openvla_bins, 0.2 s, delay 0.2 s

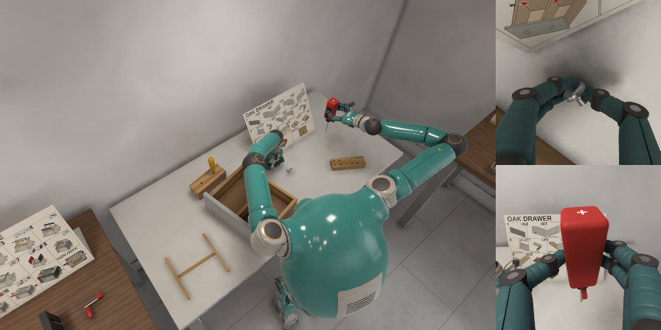R 402 -263 1523, -59 -43 69, 78 -52 34, 34, tips 0 -21 142, 12 30 148, -12 30 148. L 137 5 1719, 1 60 80, 98 -17 11, 9, tips 0 11 141, 12 -7 141, -12 -22 146. Base. Camera 1403, -2 -60 -80

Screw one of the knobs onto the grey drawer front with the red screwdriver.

128 128 128 128 128 128 40 128 128 128 128 128 128 128 128 128 128 128 128 128 128 128 0 128 128 129 128 128 128 128 128 128 128 128 128
